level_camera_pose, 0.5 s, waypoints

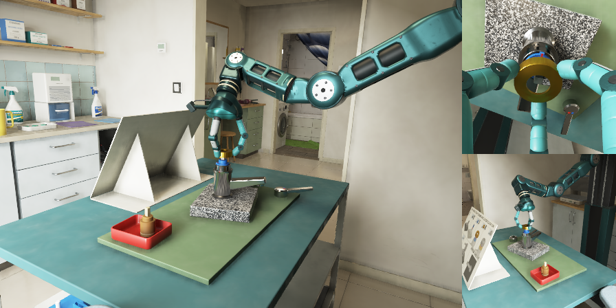R -14 194 889, 1 100 1, 46 -1 89, 45, tips 0 -32 152, 26 15 152, -27 15 152. Camera 371, 1 22 97, 100 -4 0
R497549472501600501546499589045t500500500i500500500m500500500

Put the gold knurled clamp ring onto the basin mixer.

R496551472500600501546499589030t500513496i483490493m516491493
